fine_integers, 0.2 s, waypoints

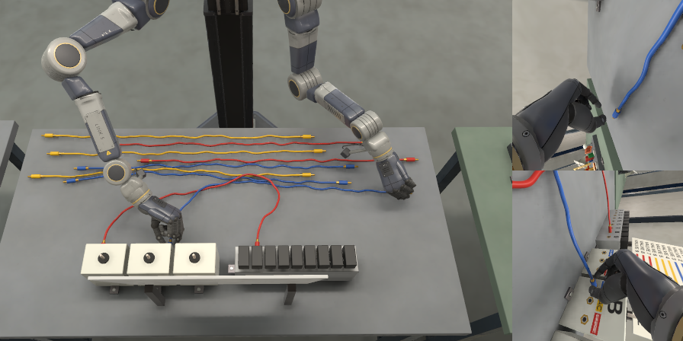R 680 -150 60, 71 3 -70, 1 100 4, 9, tips 15 29 124, 15 64 125, 7 43 74, -10 40 66, -21 39 59. L 523 529 46, 8 73 -68, -100 7 -4, 7, tips 15 -31 124, 15 -62 125, 6 -44 75, -10 -40 66, -22 -39 60. Base. Camera 1076 81 1202, -47 1 -88, 1 100 0
68031,-15019,5955,281,23488,475,938,1465,2944,12416,1511,6433,12511,668,4330,7428,-966,3996,6607,-2116,3914,5911,52318,52932,4565,-16652,17583,6844,724,1491,-3073,12423,1546,-6238,12548,640,-4356,7458,-984,-4020,6621,-2169,-3930,5960,0,0,0

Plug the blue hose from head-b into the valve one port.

68079,-15094,5983,251,23511,512,1005,1432,2991,12429,1455,6417,12511,662,4339,7447,-970,4004,6551,-2093,3907,5915,51383,52587,1415,-16635,17567,6849,685,1479,-3111,12463,1533,-6290,12557,656,-4344,7390,-990,-4006,6565,-2092,-3887,5876,49,-54,-1
